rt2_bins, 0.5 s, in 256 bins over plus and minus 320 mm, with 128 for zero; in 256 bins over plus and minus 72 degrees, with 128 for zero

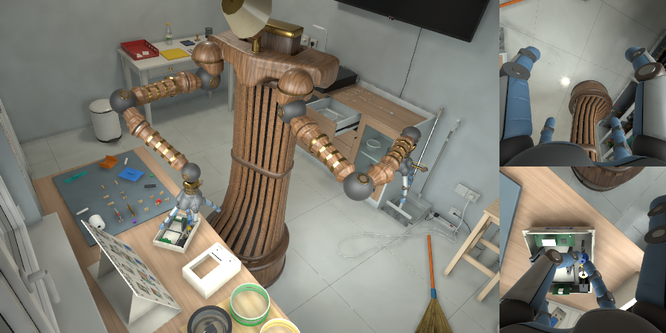R 520 24 66, 4 -2 -100, 44 90 0, 10, tips 0 -15 180, 140 0 163, 0 14 180, -140 0 163. L -153 714 211, 0 0 -100, 66 75 0, 195, tips 0 110 179, 110 0 179, 0 -110 179, -110 0 179. Base. Camera 1322 836 1279, -66 -42 -62, -58 82 6

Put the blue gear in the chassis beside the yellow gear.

0 128 128 127 128 128 128 255 128 128 128 128 128 128 128 128 128 128 128 128 128 128 128 128 128 128 0 128 128 128 128 128 128 128 128 128 128 128 128 128 128 128
